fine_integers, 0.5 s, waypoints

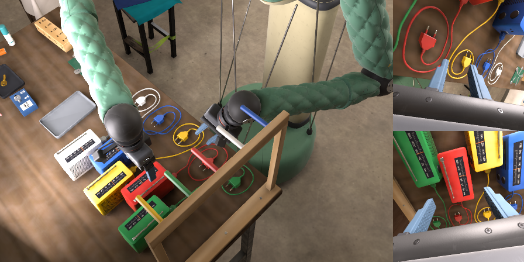R 700 272 929, 0 0 -100, 15 -99 0, 88. L 480 252 843, 40 -39 -83, 31 -79 52, 36. Camera 808 832 1901, -25 -48 -84, -83 56 -7
69972,27250,92909,31300,2382,-70,8800,48042,25190,84259,25492,5636,4293,3577

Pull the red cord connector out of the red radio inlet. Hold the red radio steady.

69899,27306,89792,31312,2377,-48,8800,57873,27127,83525,26713,3539,8878,3578
